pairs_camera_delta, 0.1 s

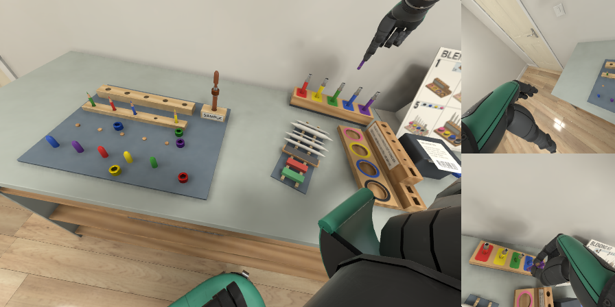R 393 -282 515, -16 63 76, 55 -58 60, 0, tips 15 38 124, 16 56 125, 7 45 66, -10 42 59, -22 41 53. L -436 -162 -47, -12 64 76, 75 56 -35, 96, tips 15 12 123, 21 -106 124, 4 -106 125, -13 -107 122, -28 -104 102. Base. Head -32 39. Camera 1204, 12 -64 -76

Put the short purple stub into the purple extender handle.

R: position x=+54 y=+4 z=+19 rotation rx=+0.2 ry=+1.8 rz=+1.6 thumb thumb_x=+0 thumb_y=+7 thumb_z=-2 index index_x=+1 index_y=-6 index_z=-2 ring ring_x=+0 ring_y=+0 ring_z=+0 little little_x=+0 little_y=+0 little_z=+0 | L: position x=+0 y=+1 z=+0 | base forward=+0 left=+0 turn_left=+0.0 | head pan=+0.0 tilt=-0.1
